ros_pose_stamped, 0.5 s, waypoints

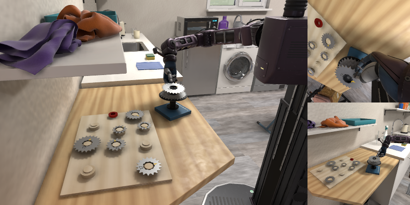R 459 -78 1007, -26 94 -24, 17 -19 -97, 1, tips 13 33 104, 19 47 104, 6 46 104, -9 36 47, -18 35 43. Base. Camera 446 801 1335, 9 -89 -44, -99 -10 0
pose: {position: {x: 0.4594, y: -0.0777, z: 1.0065}, orientation: {x: -0.771, y: -0.151, z: 0.048, w: 0.617}}
gripper: {position: 0.0012}
thumb: {thumb_x: 0.0132, thumb_y: 0.0330, thumb_z: 0.1043}
index: {index_x: 0.0188, index_y: 0.0475, index_z: 0.1043}
middle: {middle_x: 0.0056, middle_y: 0.0461, middle_z: 0.1045}
ring: {ring_x: -0.0086, ring_y: 0.0361, ring_z: 0.0471}
little: {little_x: -0.0183, little_y: 0.0350, little_z: 0.0429}
base: {forward: 0.0000, left: 0.0000, turn_left: 0.000}

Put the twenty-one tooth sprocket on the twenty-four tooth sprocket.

pose: {position: {x: 0.4627, y: -0.0870, z: 1.0021}, orientation: {x: -0.874, y: -0.124, z: 0.069, w: 0.464}}
gripper: {position: 0.0286}
thumb: {thumb_x: 0.0130, thumb_y: 0.0187, thumb_z: 0.1041}
index: {index_x: 0.0199, index_y: 0.0588, index_z: 0.1048}
middle: {middle_x: 0.0056, middle_y: 0.0601, middle_z: 0.1053}
ring: {ring_x: -0.0086, ring_y: 0.0340, ring_z: 0.0533}
little: {little_x: -0.0185, little_y: 0.0337, little_z: 0.0481}
base: {forward: -0.0002, left: -0.0001, turn_left: -0.001}
